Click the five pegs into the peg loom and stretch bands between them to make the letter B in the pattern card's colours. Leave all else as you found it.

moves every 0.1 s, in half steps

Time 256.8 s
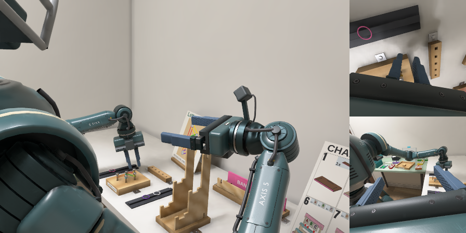C515 R497547406417507555555491583110e515591326 L460621521521598503596479520024e382581485

hold
hold
L499484498
L499468496503502501485
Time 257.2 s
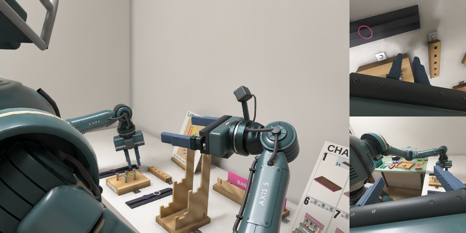C515 R497547406417507555555491583110e515591326 L460619521521598503596479520024e382581486

L500458481506512504500
L505460458511526507500
L509476432518542509500
L513496413523552511500
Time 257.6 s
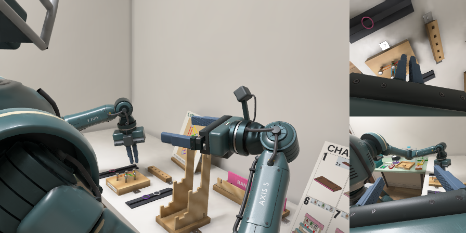C515 R497547406417507555555491583110e515591326 L461613510517598509599484495008e382579487

L517508406526558508500
L520510403527560506500
L521508400528560503500
L522506402527558499500
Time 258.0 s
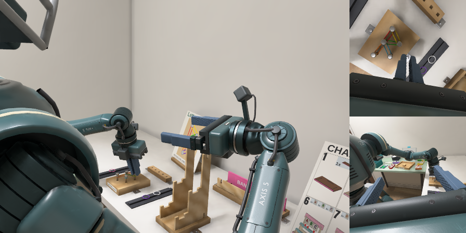C515 R497547406417507555555491583110e515591326 L465614489520595523587494451008e382581485

L521504413524550496500
L519504426520542496500
L513504445513530496500
L508502466508520497500
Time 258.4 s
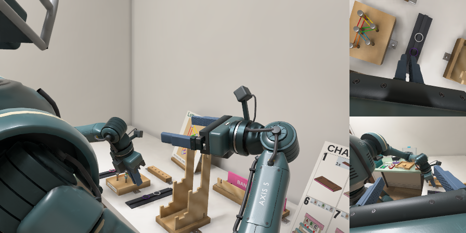C515 R497547406417507555555491583110e515591326 L469615475530591529570500428008e384584484

L503500484504510499500
hold
hold
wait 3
L501502502
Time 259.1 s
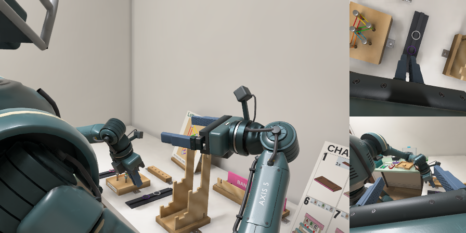C515 R497547406417507555555491583110e515591326 L469615474531591529568500427008e384584484

hold
hold
hold
L506508506
L513518513
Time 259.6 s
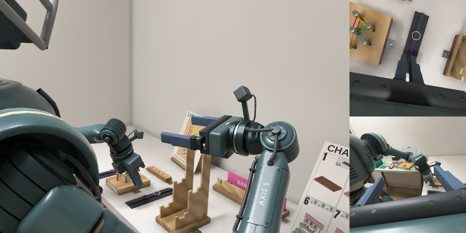C515 R497546406417507555555491583110e515591326 L470616474531591529568500427008e384584484

L522532520
L527540525
L522538520
L510530511
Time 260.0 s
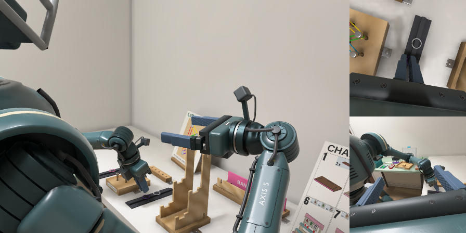C515 R497547406417507555555491583110e515591326 L474624479530591529568500427008e386586482

L503522503
L500516500
hold
L500504500
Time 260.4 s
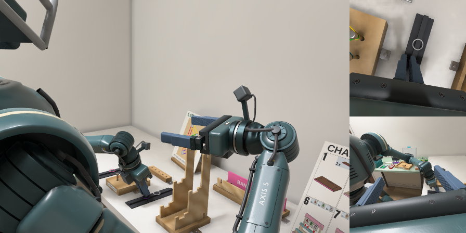C515 R497546406417507555555491583110e515591326 L475627479531591529568500427008e385587482

hold
hold
L500502500
L500500500500500500492
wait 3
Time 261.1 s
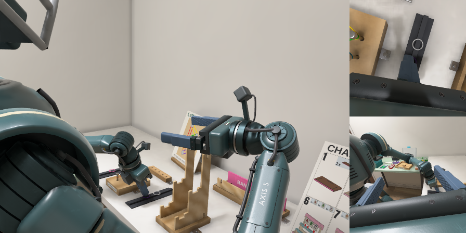C515 R497547406417507555555491583110e515591326 L475627479531591529568500427000e385587482

hold
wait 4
L500488500
L498474501500498500500
L497456503500494500500
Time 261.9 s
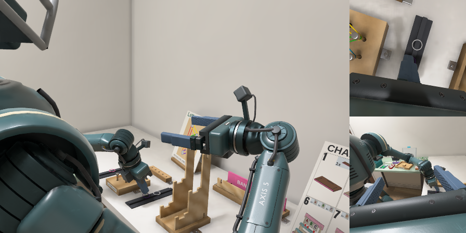C515 R497546406417507555555491583110e515591326 L475624479531591529568500427000e386586482

L492444509500486500500
L486438522500476500500
L477444531500470500500
L469460540500468500500
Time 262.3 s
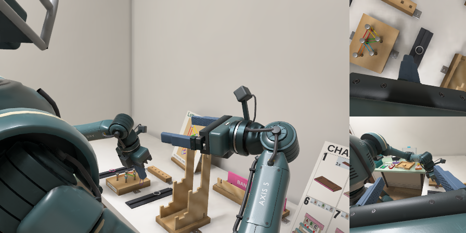C515 R497547406417507555555491583110e515591326 L471612483526590534579500439000e387583484

L466480543500466500500e484474516
L465498546501468502500
L468510542501470502500
L479522526500480500500
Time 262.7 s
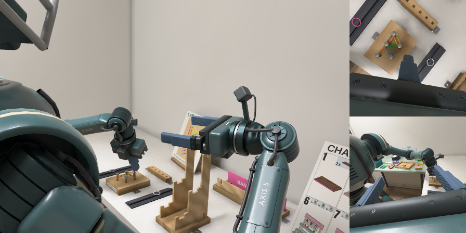C515 R497547406417507555555491583110e515591326 L464610492517591539591500459000e383579487

L491526511
L497518503
L500506500500500500500
hold
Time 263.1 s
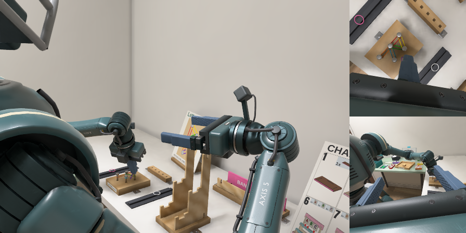C515 R497546406417507555555491583110e515591326 L463613494516591539593500462000e382580486

hold
hold
hold
hold
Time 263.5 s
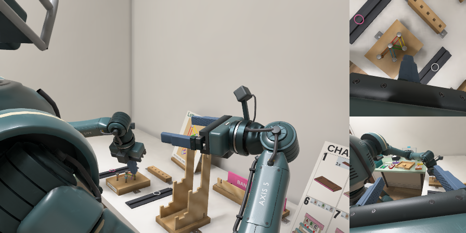C515 R497547406417507555555491583110e515591326 L463614494516591539593500462000e382580486

hold
hold
hold
hold
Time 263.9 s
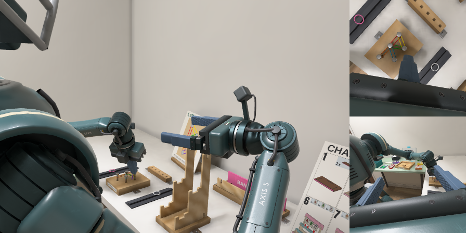C515 R497547406417507555555491583110e515591326 L463614494516591539593500462000e382580486

hold
hold
hold
hold
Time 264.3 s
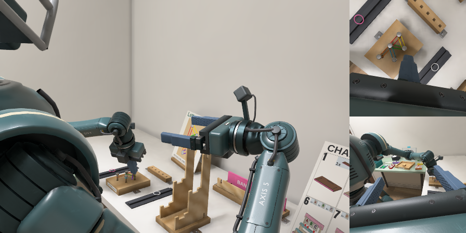C515 R497547406417507555555491583110e515591326 L463614494516591539593500462000e382580486

hold
L494500502
L489500504
L487500504
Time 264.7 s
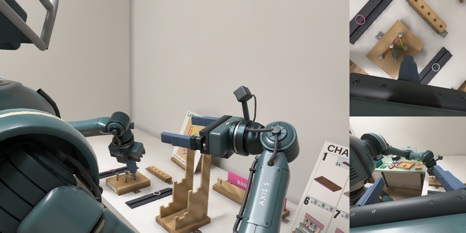C515 R497547406417507555555491583110e515591326 L462613494516591539593500462000e381580486

L487502504
L483504506
L481504506
L481504506
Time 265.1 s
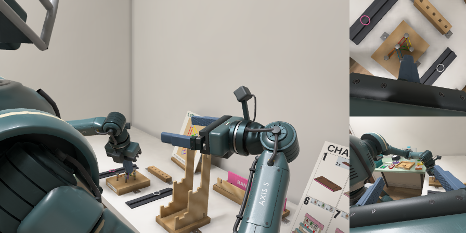C515 R497547406417507555555491583110e515591326 L458614495516591539593500462000e377579486

L484502508
L486502509
L486502509
L485504507
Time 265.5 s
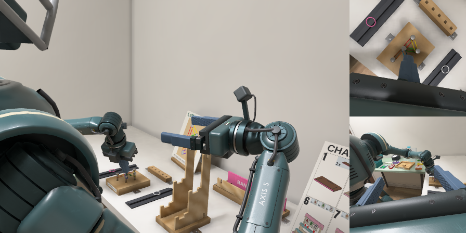C515 R497547406417507555555491583110e515591326 L455615497516590539593500462000e373577487

L484506508
L484504508
L480498511
L473494515
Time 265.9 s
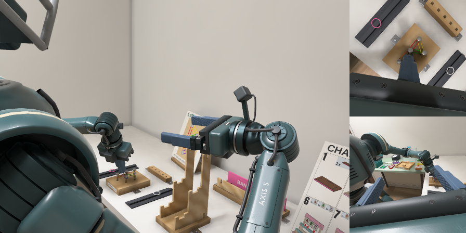C515 R497547406417507555555491583110e515591326 L451615499516591539593500462000e368575487

L468492517
L470490517
L473490515
L483494512
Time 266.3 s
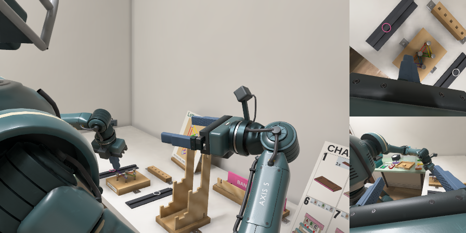C515 R498547406417507555555491583110e515591326 L446613502517591539592499462000e362571487

hold
hold
hold
L491510505
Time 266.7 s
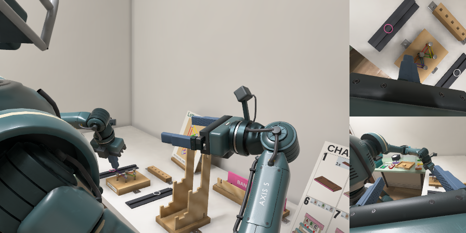C515 R498547406417507555555491583110e515591326 L445613503517591539592499462000e361570487

L488522508
L490528508
L493528504
L492520496
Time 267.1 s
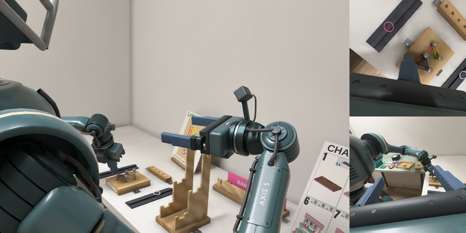C515 R498547406417507555555491583110e515591326 L444619503517590539592499462000e359571486

L490508489
L487490487
L487476487
L488480483
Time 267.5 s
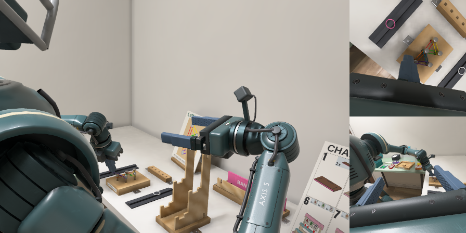C515 R498547406417507555555491583110e515591326 L443615500517590539592499462000e358570486

L487492481497500503500
L486512490488500508500
L489528499479498511500
L494532506473498513500
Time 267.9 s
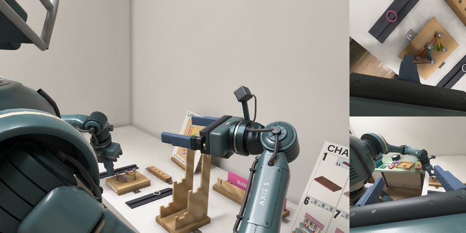C515 R498547406417507555555491583110e515591326 L441618499514594532593499462000e359570486

L497524509473500513500
L496514508482500510500
hold
hold
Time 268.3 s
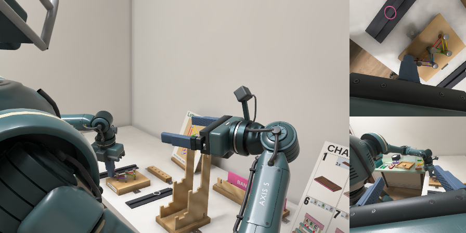C515 R498547406417507555555491583110e515591326 L442621500509598519593499462000e361572487

hold
L496502501496456495500
L496502501493410485500
L494502500492392482500
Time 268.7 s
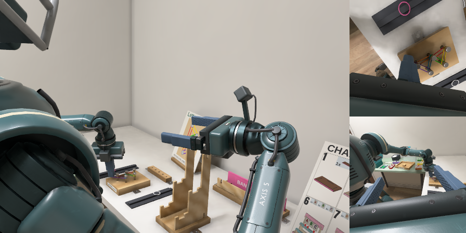C515 R498547406417507555555491583110e515591326 L442621500509598519600491503000e362573486

L496502499492392482500
L496502501491390480500
L496502501491390480510
L498502501492390482509
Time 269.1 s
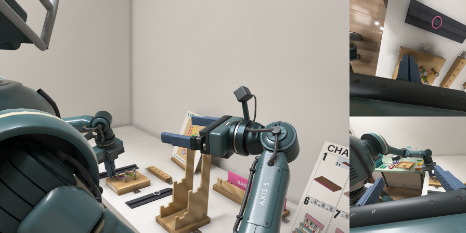C515 R498547406417507555555491583110e515591326 L441621500509598519572480566001e362578484

L496502501492398484500
L485502507494434489500e490502495
L473500513499474496516e475484500
L469500515
